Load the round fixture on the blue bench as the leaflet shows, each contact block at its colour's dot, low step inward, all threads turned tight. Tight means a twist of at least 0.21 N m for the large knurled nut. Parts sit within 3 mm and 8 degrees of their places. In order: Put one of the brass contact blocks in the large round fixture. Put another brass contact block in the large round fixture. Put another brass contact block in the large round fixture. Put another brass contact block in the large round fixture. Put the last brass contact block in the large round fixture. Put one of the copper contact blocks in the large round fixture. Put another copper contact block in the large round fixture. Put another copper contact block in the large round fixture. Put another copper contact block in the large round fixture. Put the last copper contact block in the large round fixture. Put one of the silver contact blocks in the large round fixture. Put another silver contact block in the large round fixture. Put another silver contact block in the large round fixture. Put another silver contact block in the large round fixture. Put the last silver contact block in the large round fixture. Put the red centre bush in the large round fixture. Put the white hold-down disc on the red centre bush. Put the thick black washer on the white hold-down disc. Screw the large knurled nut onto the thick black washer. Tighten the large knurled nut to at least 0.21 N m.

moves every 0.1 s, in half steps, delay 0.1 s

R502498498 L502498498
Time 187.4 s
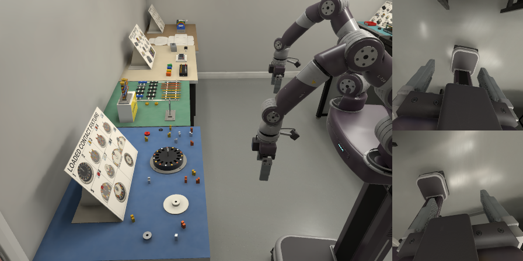C534 R602658583500600501511499599094e635552544 L557665435501600500512500599094e604557427

R511486498
R525464498
R541444499
R553428502
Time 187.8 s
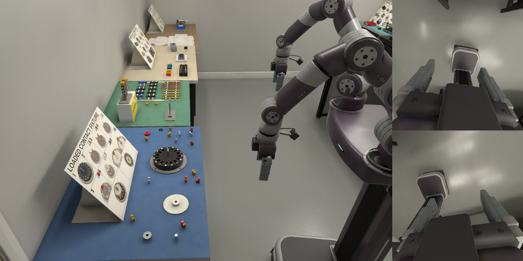C534 R605653583499600501511499599094e637550543 L557665435501600500512500599094e604557427

R549434499
R535450498498500498500
R518474499
R508490501
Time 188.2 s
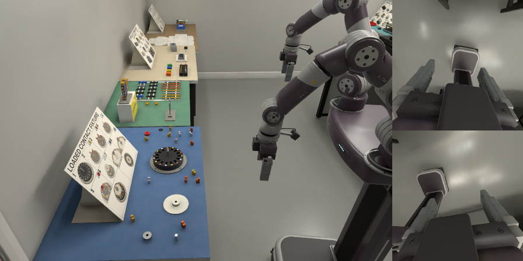C534 R614641583500600500511500599094e646545536 L558665435501600500512500599094e604557427

hold
R502498498
hold
hold
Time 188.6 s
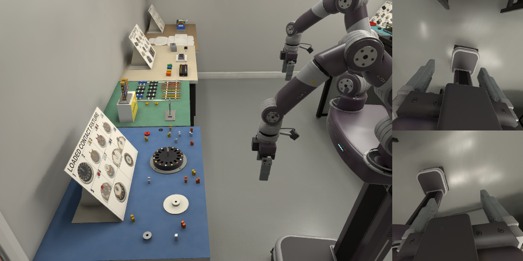C534 R614641583500600500511500599094e646544535 L557665435501600500512500599094e604557427

hold
R505496497
hold
hold
hold
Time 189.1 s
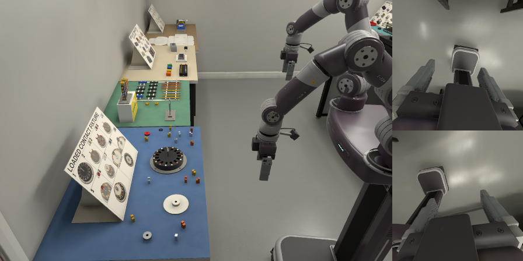C534 R615641583500600500511500599094e647544535 L557665435501600500512500599094e604557427

B502499501
B509497502
B518495504
B528492506
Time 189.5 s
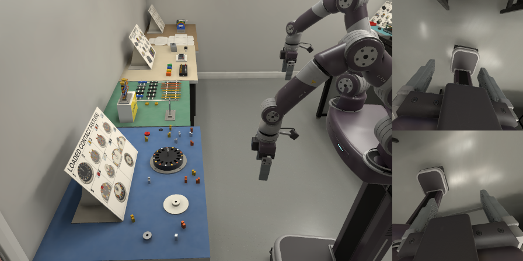C534 R613640583500600500511500599094e645544536 L556665435501600500511500599094e603557428

B537489509
B545487511
B552486512
B558484514
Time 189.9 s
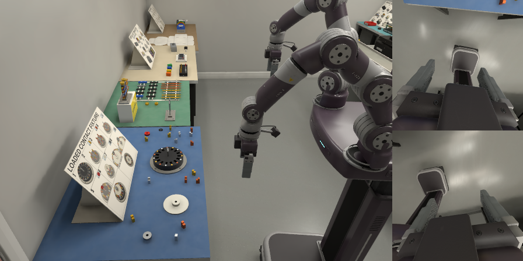C534 R593641589500600500508500600094e629544541 L540665439501600500508500600094e589557432

B562483515
B564482515
B565482515
B565482516
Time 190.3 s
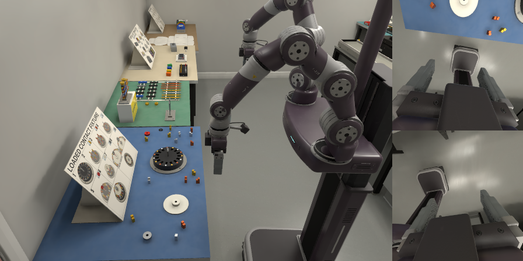C534 R561641595500600500504500600094e600544549 L515665443501600500504500600094e565557438

B564482516
B560483514
B555485513
B549486512
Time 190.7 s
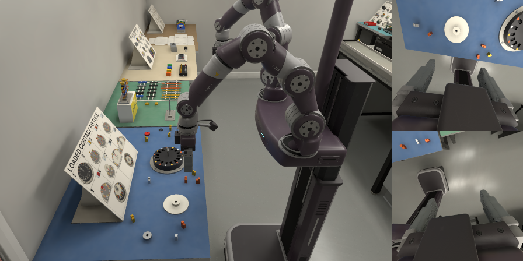C534 R529641601501600500499500600094e570544556 L490665447501600500500500600094e541557444

B541488510
B533490507
B524493505
L505498498 B514496504
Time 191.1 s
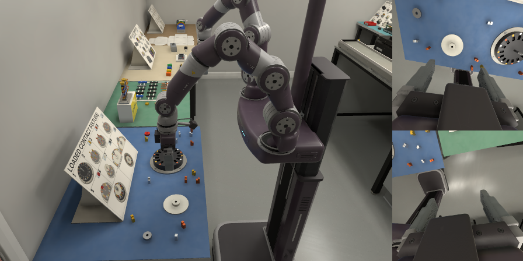C534 R510641603501600500497500600094e550544560 L475665448501600500497500600094e524557447

hold
hold
hold
hold
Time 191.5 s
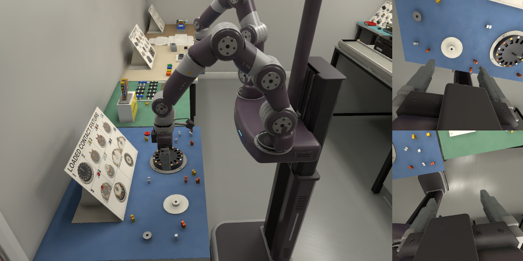C534 R508640603500600500496500600094e546544561 L473665448501600500496500600094e521557448

hold
hold
hold
hold
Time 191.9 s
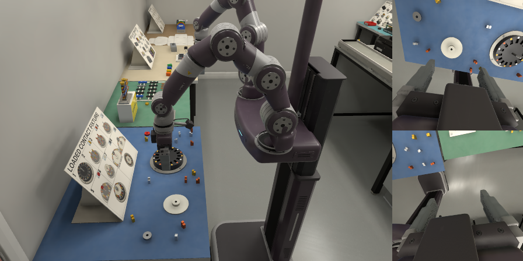C534 R507641603500600500496500600094e546544561 L473665448501600500496500600094e520557448

L491512489500496500460
L472530476500490500460
L450552461500480500460
L435568450499472502468
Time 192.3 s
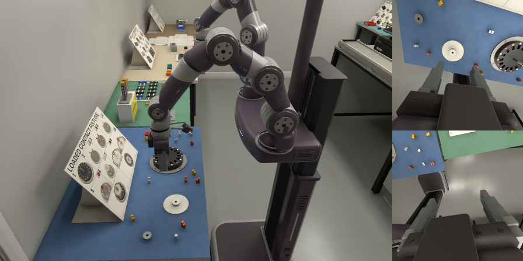C534 R507641603500600500496500600094e546544561 L469670445502600500491500600054e517560447

L428578445499464502500
L429580443499460502500
L431582444501458504500
L434582447500460506500
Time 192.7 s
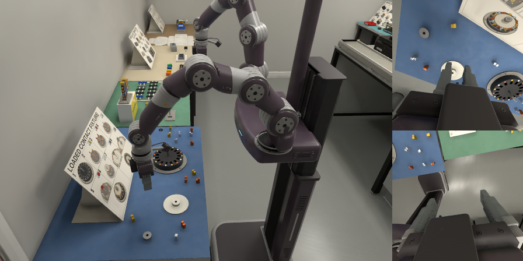C534 R507641603500600500496500600094e546544561 L453687434502600500465500594027e502577440

L442576454499468504500
L454568463499476504500
L470552477499484504500
L485534488
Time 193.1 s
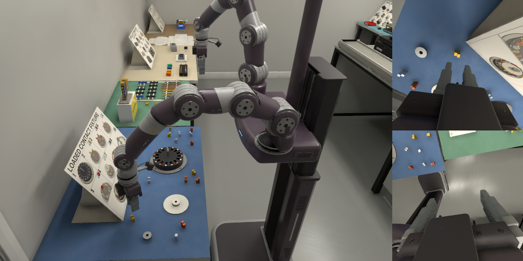C534 R507641603500600500496500600094e546544561 L442703425501600501445500584027e493597434

L494516494
hold
hold
hold
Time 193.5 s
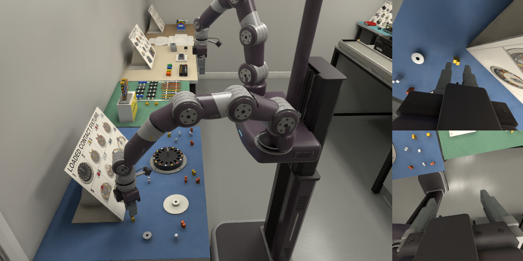C534 R507641603500600500496500600094e546544561 L440706424500600500444500583027e492603433

hold
hold
hold
L504496499
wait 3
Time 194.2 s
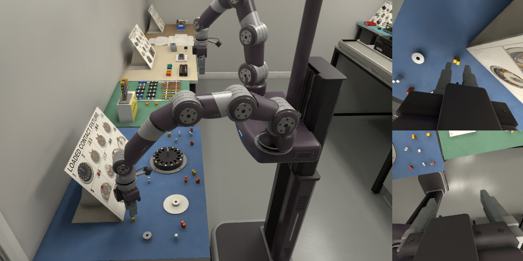C534 R507641603500600500496500600094e546544561 L440706424500600500444500583027e492602433

L500512500
L498524499500502500500
L501526498500504500500
L501522498500504500500
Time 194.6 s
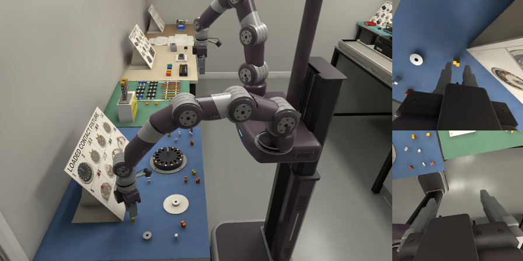C534 R507641603500600500496500600094e546544561 L440709424500600500445500583027e491605433

L501516498
L502510501
hold
hold
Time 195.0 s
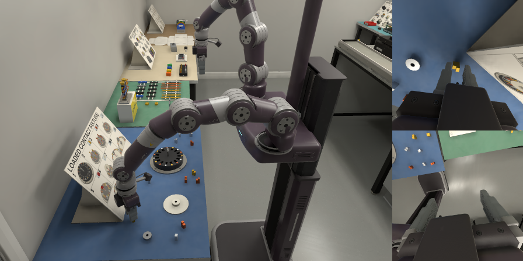C534 R507641603500600500496500600094e546544561 L440713424500600500446500584027e491609433

L503498499500500500474
hold
hold
hold
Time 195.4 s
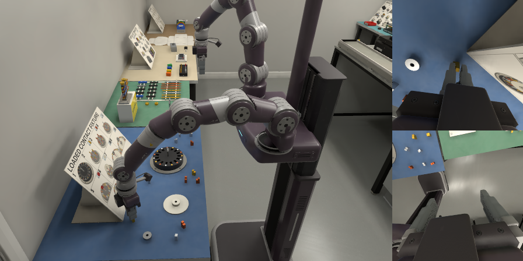C534 R507641603500600500496500600094e546544561 L440713424500600500446500584008e491609433

hold
hold
L505478510500496500500
L508460526500486500500
L514452562500468500500
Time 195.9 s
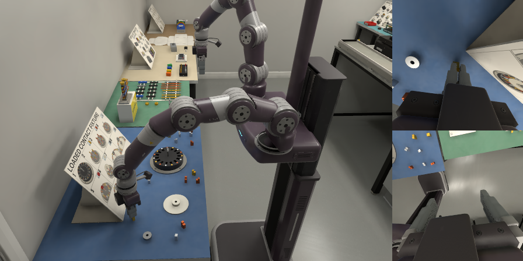C534 R507641603500600500496500600094e546544561 L440710425500600500444500583007e491607434

L521454598502448501500
L527458617502432501500
L528464622503422499500
L529468624503416499500
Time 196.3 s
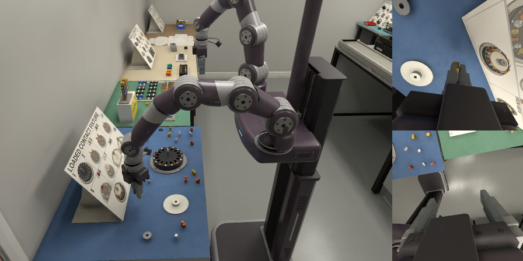C534 R507641603500600500496500600094e546544561 L444701446499600499415500553007e493595445

L529470624503412499500
L528474626504412499500
L528476626504414499500
L529480624503420499500
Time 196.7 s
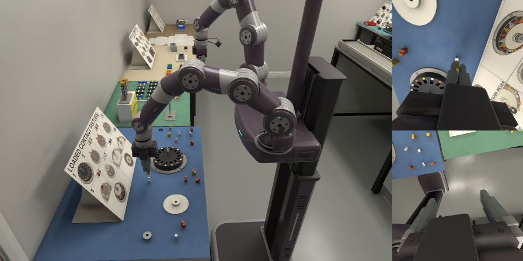C534 R507641603500600500496500600094e546544561 L450695472500600500400500492007e497588461

L527488622503426499500
L522506601502442501500
L519526574502458501500
L511534540502476501500
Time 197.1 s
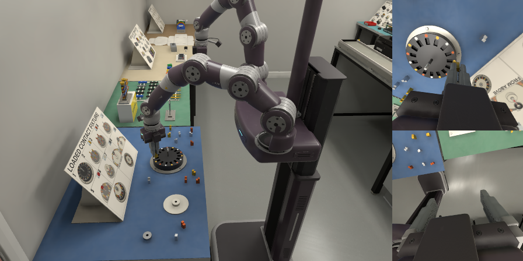C534 R507641603500600500496500600094e546544561 L455695496500600499416500446007e501588475

L506534515502490501500
L501520503
hold
hold
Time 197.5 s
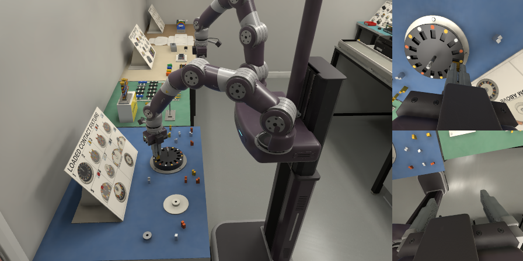C534 R507641603500600500496500600094e546544561 L456701499500600500420500440007e500594479

hold
L503502497
L503508497
L503510497
L505508498
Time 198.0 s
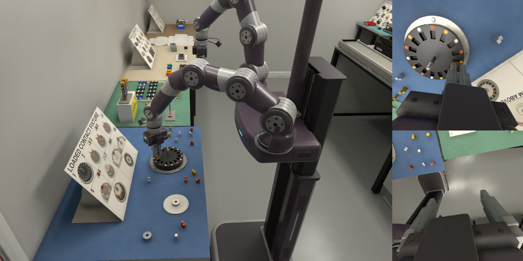C534 R507641603500600500496500600094e546544561 L456702499500600500420500440007e500594479

L503506499
L503504499
L503504499
L503508499
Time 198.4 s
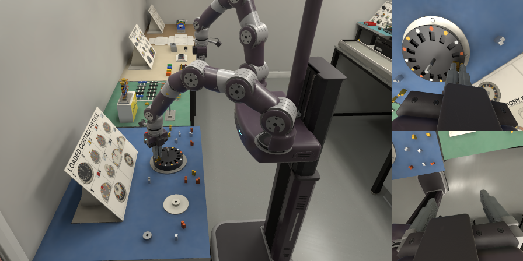C534 R507641603500600500496500600094e546544561 L456704499500600500420500440007e500596479

L501510498
L501508498
L503504497
hold
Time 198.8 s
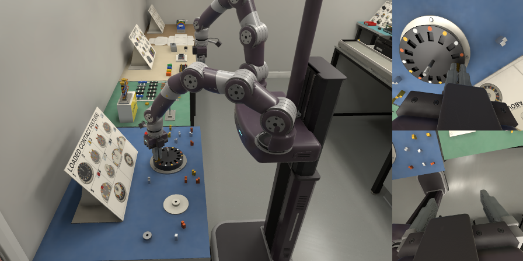C534 R507641603500600500496500600094e546544561 L456706499500600500420500440007e499597479

L503498499
hold
L503498499500500500510
L503498499500500500507
hold
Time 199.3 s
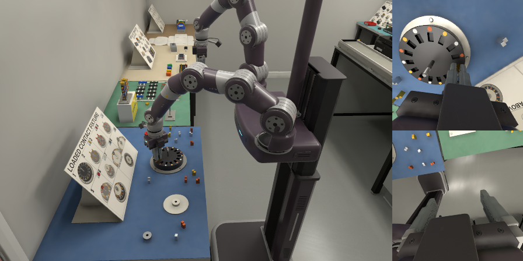C534 R507641603500600500496500600094e546544561 L456706499500600500420500440014e499597479

hold
R501500496500500500460 L501498496
R493512491500500500460 L505484491
R478530484500500500460 L513466481
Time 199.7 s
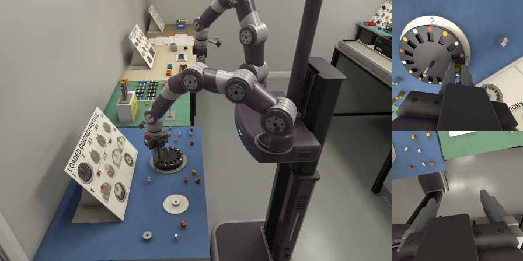C534 R507641603500600500496500600090e546544561 L456706499500600500420500440014e499597479

R460554474500502500468 L532460456500504500500
R449574465502504501500 L552464429500508500500
R440584458501506503500 L566470413501510498500
R439586456499506502500 L571474406499512497500
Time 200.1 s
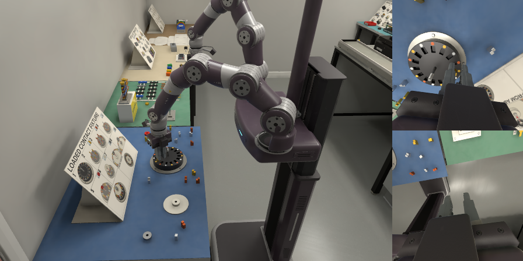C534 R499652599501600500497500600026e538548564 L462699491499600500419500442014e503586474

R439590457499506502500 L572476402498514499500
R436592459501506503500 L575478401498514499500
R436592459501506503500 L575482401498514499500
R438590459 L575482401499514497500
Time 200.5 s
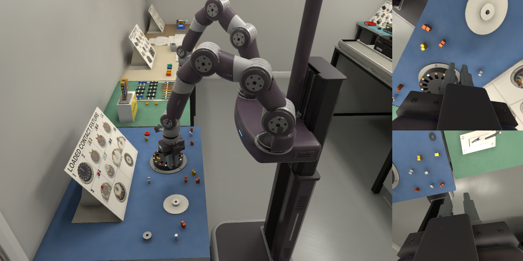C534 R485672590501600500502500600026e521559568 L477694471499600501413500450014e509574462

R440592460501504504500 L575484399499512497500
R442594461501506504500 L575486401498512499500
R450584466 L567488411498510499500
R459572471499502502500 L558492425499508497500
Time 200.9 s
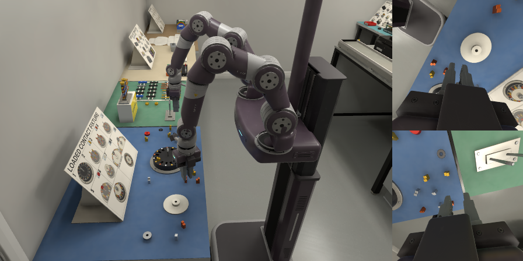C534 R472692582501600500506500600026e505575567 L493691450499600501409500459014e515567449

R472554482499502502500 L542500447
R486536491 L526508469496502499500
R495518496 L512508485498502499500
hold
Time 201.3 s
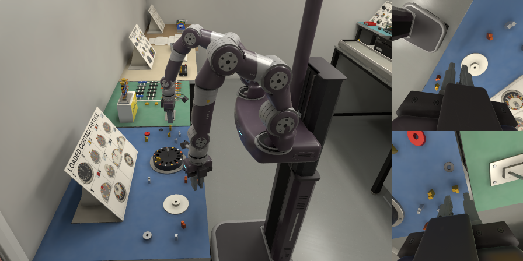C534 R465705577501600500507500600026e498587566 L501690438500600501407500462014e519565440

hold
hold
R500510500 L503498499
R500522500
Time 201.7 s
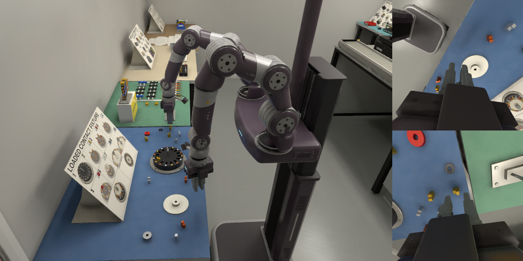C534 R465706577500600500507500600026e497587566 L502691438500600501407500463014e518566440

R500526500
R500522500
R501516498501498503500
R501510498
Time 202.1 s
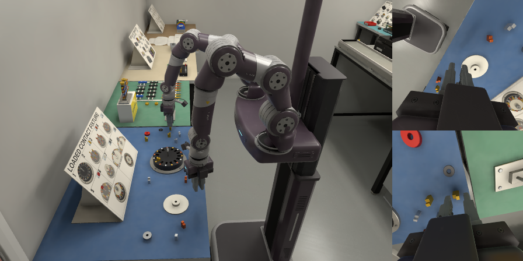C534 R464711577500600500507500600026e496592566 L502691438500600500407500463014e518566440

R503504499500500500500
hold
hold
R503498499500500500474
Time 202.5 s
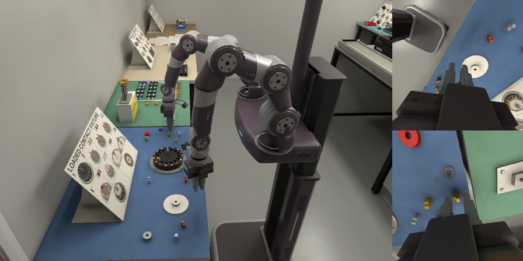C534 R464712577500600500507500600026e495593566 L502691438500600500407500463014e518566440

hold
hold
hold
hold
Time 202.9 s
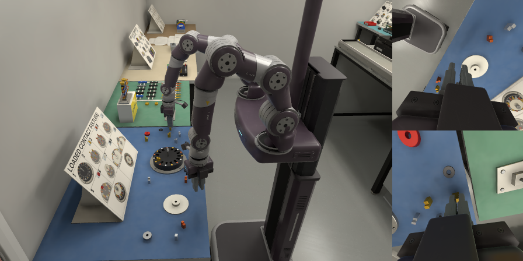C534 R464712577500600500507500600007e495593566 L502691438500600500407500463014e518566440

hold
hold
hold
R500498500
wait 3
R503476497
R503454491500502500500
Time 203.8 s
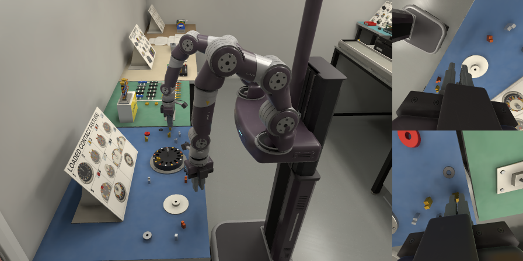C534 R464712577500600500507500600007e495593566 L502691438500600500407500463014e518566440

R507444462500506500500
R510446429500508500500
R513454403500512500500
R513466388500514500500
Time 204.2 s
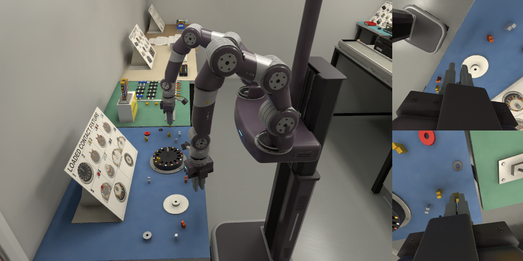C534 R465702570499600501510500599007e498583560 L502691438500600500407500463014e518566440

R514476382498514499500
R514482380498514499500
R514486380498514499500
R515492384498514499500
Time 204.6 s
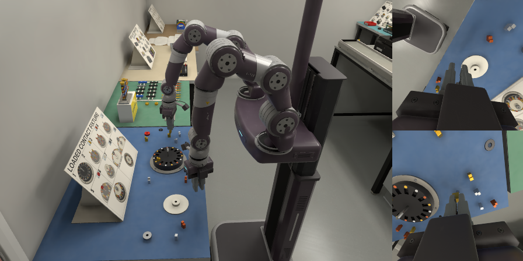C534 R467697545499600501521499598007e500577544 L502691438500600500407500463014e518566440

R513502401498510499500
R511512421498506499500
R506522453498504499500
R503524480
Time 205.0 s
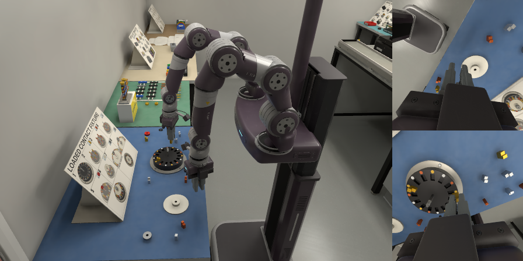C534 R470697524500600501528499596007e501577529 L502691437500600501407500463014e518566440

R501516496
hold
R504500501
hold
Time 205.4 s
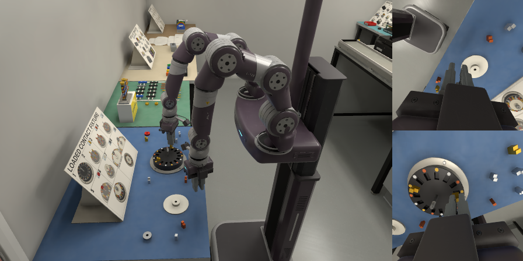C534 R470701521500600500529500596007e500580527 L502691438500600501407500463014e518566440

hold
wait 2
R501498503
hold
hold
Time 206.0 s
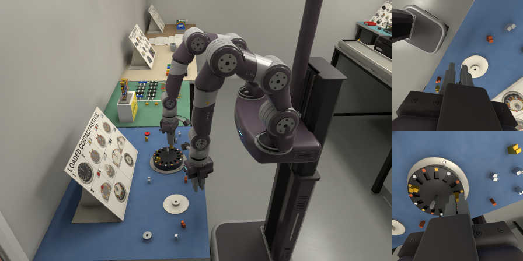C534 R470701521500600500529500596007e500580527 L502691437500600501407500463014e518566440

hold
R502502501
R502506501
R502508501
R502508501
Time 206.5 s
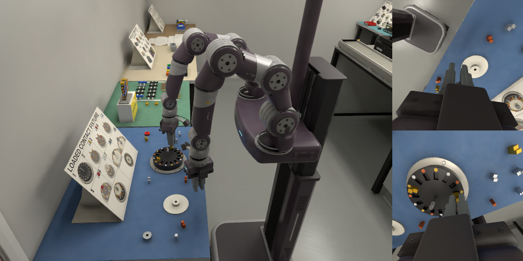C534 R470701521500600501529499596007e499581527 L502691437500600501407500463014e518566440

R502506501
R502506501
R502506501
R504508501
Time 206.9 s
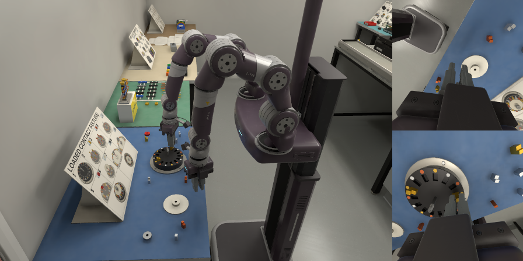C534 R470703521500600501529500596007e498582527 L502691437500600501407500463014e518566440

R502510501
R502514501
R500508500
hold
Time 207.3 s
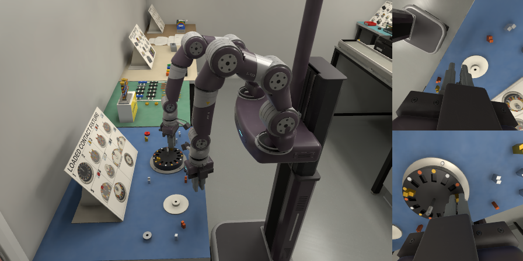C534 R470706521500600501529499596007e498584527 L502691437500600501407500463014e518566440

R502498501499500502500
hold
hold
R502500501500500500510
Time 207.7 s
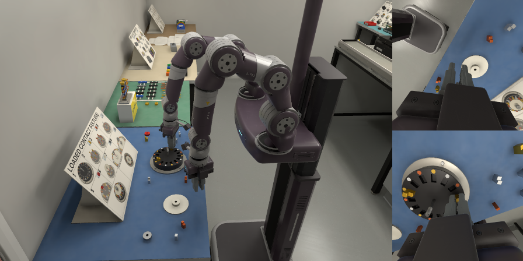C534 R470706521500600500529500596007e498584527 L502691437500600501407500463014e518566440

R502500501500500500507
R502498501
hold
R499488504500502500512
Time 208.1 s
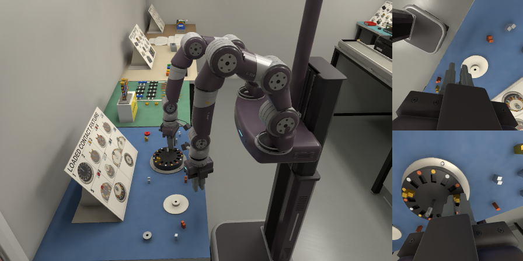C534 R470706521500600500529500596014e497584527 L502691437500600501407500463014e518566440

R494472506500504500500
R476466521500518500500
R449472544500540500500
R424480560500560500500
